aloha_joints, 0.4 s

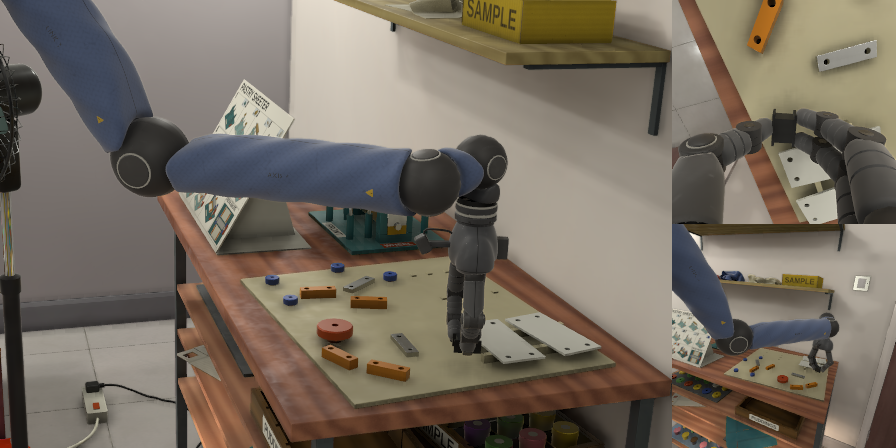R joints 15 25 76 70 -54 -102 -55, 382 -965 826, 0 0 -100, 86 51 0, 22, tips 0 -23 176, 15 22 178, -15 22 178. Torso joints 930. Base. Camera -1008 -1557 1464, 82 49 -30, 52 -85 4
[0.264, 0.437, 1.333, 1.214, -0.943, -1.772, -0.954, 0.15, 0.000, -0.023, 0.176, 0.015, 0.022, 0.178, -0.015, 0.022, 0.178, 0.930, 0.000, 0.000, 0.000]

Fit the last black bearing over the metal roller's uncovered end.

[0.296, 0.324, 1.259, 1.372, -0.793, -1.839, -0.726, 0.05, 0.000, -0.013, 0.173, 0.015, 0.015, 0.176, -0.015, 0.014, 0.176, 0.930, 0.000, 0.000, 0.000]
